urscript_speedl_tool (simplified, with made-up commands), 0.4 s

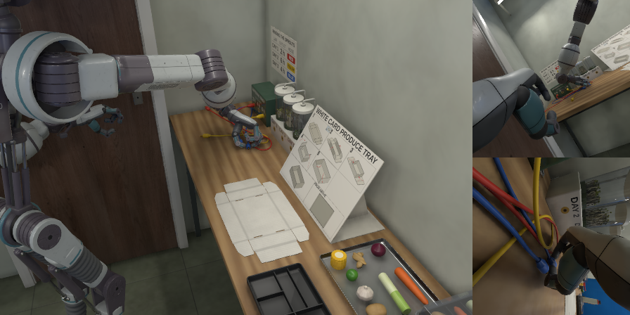R -3 922 1566, 1 73 -68, 100 -3 -2, 7, tips 24 40 134, 26 80 135, 9 54 93. L -547 802 1591, 67 70 24, -66 71 -25, 16, tips 24 -32 133, 26 -84 135, 8 -54 93. Base. Camera 1730, -3 53 85, 100 6 0

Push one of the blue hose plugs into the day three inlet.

right: speedl(in_tool([-0.065, 0.011, -0.074, -0.09, -0.04, -0.17]), a=5)
right: rq_move(248)
right: set_thumb([0.000, 0.004, 0.000])
right: set_index([0.000, 0.000, 0.000])
right: set_middle([0.000, 0.000, 0.000])
left: speedl(in_tool([0.000, 0.000, 0.000, 0.00, 0.00, 0.00]), a=5)
left: rq_move(221)
left: set_thumb([0.000, 0.000, 0.000])
left: set_index([0.000, 0.000, 0.000])
left: set_middle([0.000, 0.000, 0.000])
set_base([0.000, 0.000, 0.000])
